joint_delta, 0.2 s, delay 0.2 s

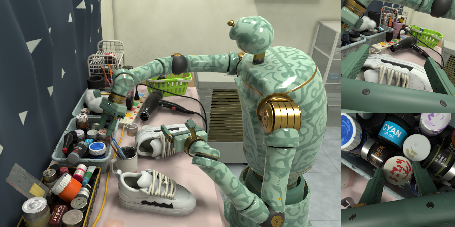R joints 110 3 -90 51 -112 72 -15, 742 36 103, 35 34 -88, 69 -73 -1, 46. L joints 19 25 10 138 -107 75 -58, 464 137 190, 40 -92 -2, -92 -40 -2, 92. Torso joints 132. Camera 509 1079 770, -2 -87 -49, -100 1 2

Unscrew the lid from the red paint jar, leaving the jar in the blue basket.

R545495507489518545478490 L507488490497483506500500
